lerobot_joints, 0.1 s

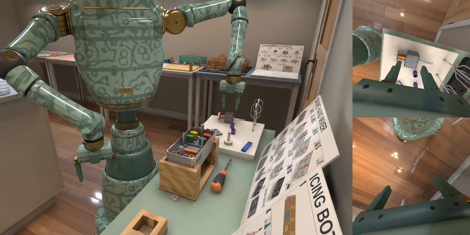R joints 71 25 -119 88 -131 62 -120, 386 -140 774, 0 0 -100, 0 100 0, 110. L joints 1 109 -54 123 82 -38 1, 206 483 915, 0 -1 -100, 67 75 0, 51. Torso joints 412. Base. Camera 1118 -67 1283, -88 27 -38, 29 96 0
{"right_j1.pos": 71.2, "right_j2.pos": 25.0, "right_j3.pos": -119.1, "right_j4.pos": 88.0, "right_j5.pos": -131.0, "right_j6.pos": 61.8, "right_j7.pos": -119.9, "right_grip.pos": 100, "left_j1.pos": 1.2, "left_j2.pos": 108.9, "left_j3.pos": -54.1, "left_j4.pos": 123.3, "left_j5.pos": 82.2, "left_j6.pos": -37.5, "left_j7.pos": 1.4, "left_grip.pos": 46, "t1.pos": 412.0, "forward.pos": 0.0, "left.pos": 0.0, "turn_left.pos": 0.0}

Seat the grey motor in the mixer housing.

{"right_j1.pos": 71.2, "right_j2.pos": 25.1, "right_j3.pos": -119.1, "right_j4.pos": 88.1, "right_j5.pos": -131.0, "right_j6.pos": 61.7, "right_j7.pos": -119.9, "right_grip.pos": 100, "left_j1.pos": 0.7, "left_j2.pos": 106.7, "left_j3.pos": -54.0, "left_j4.pos": 122.1, "left_j5.pos": 80.4, "left_j6.pos": -38.2, "left_j7.pos": 2.5, "left_grip.pos": 46, "t1.pos": 411.9, "forward.pos": -0.1, "left.pos": 0.0, "turn_left.pos": 0.0}
